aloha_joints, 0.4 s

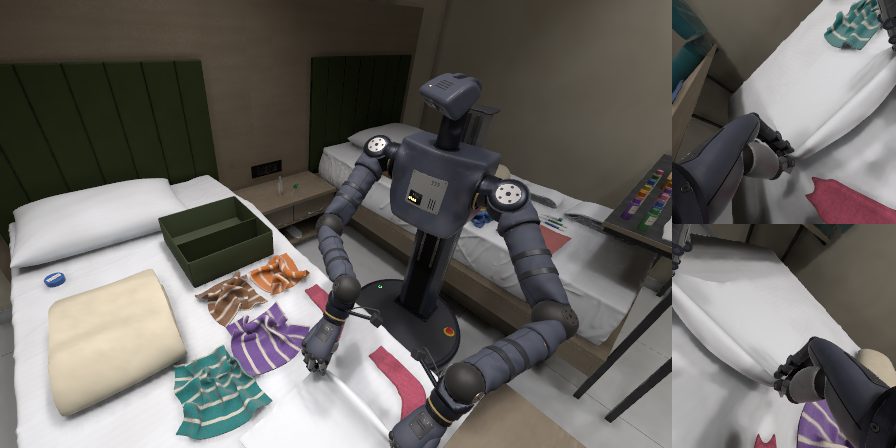R joints 53 0 -60 67 16 -71 49, 639 67 663, 3 1 -100, 99 14 3, 0, tips 15 39 125, 22 53 126, 2 50 125, -12 47 122, -28 49 109. L joints 47 46 -49 77 57 -52 6, 654 316 662, 2 -1 -100, -96 27 -3, 0, tips 16 -38 125, 22 -53 126, 5 -52 126, -12 -47 122, -28 -49 109. Torso joints 520. Base. Camera 998 371 1437, -64 -53 -56, -68 73 7
[0.820, 0.796, -0.854, 1.336, 0.990, -0.901, 0.108, 0.00, 0.016, -0.038, 0.125, 0.022, -0.053, 0.126, 0.005, -0.052, 0.126, -0.012, -0.047, 0.122, -0.028, -0.049, 0.109, 0.923, -0.006, -1.051, 1.169, 0.280, -1.235, 0.854, 0.00, 0.015, 0.039, 0.125, 0.022, 0.053, 0.126, 0.002, 0.050, 0.125, -0.012, 0.047, 0.122, -0.028, 0.049, 0.109, 0.520, 0.000, 0.000, 0.000]

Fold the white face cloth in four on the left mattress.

[0.862, 0.828, -0.820, 1.406, 1.009, -0.950, 0.115, 0.00, 0.021, -0.081, 0.100, 0.018, -0.026, 0.113, 0.005, -0.039, 0.119, -0.012, -0.048, 0.122, -0.028, -0.049, 0.109, 0.963, 0.010, -1.020, 1.262, 0.274, -1.317, 0.855, 0.00, 0.021, 0.081, 0.100, 0.018, 0.026, 0.113, 0.005, 0.038, 0.119, -0.012, 0.048, 0.122, -0.028, 0.049, 0.109, 0.520, 0.000, 0.000, 0.000]
